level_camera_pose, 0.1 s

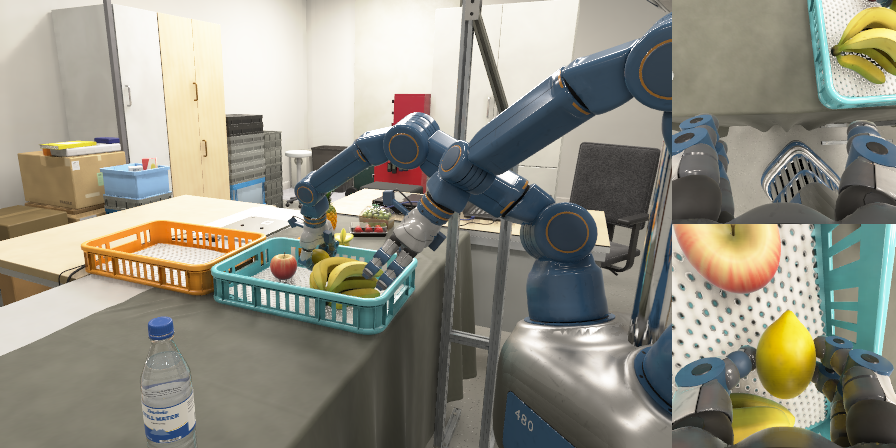R -48 433 1244, 5 95 32, 60 -28 75, 46, tips 0 -34 115, 15 34 117, -15 34 117. L 104 295 824, -50 83 25, 44 0 90, 115, tips 0 72 115, 15 -71 117, -15 -71 118. Camera 516, 0 26 96, 100 0 0
R488608561505595532560472575046t500500500i500500500m500500500 L526574456450583525544500590115t500500500i500500500m500500500

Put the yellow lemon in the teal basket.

R488615561504595532560472575031t500508498i500491498m500492498 Lm500500499
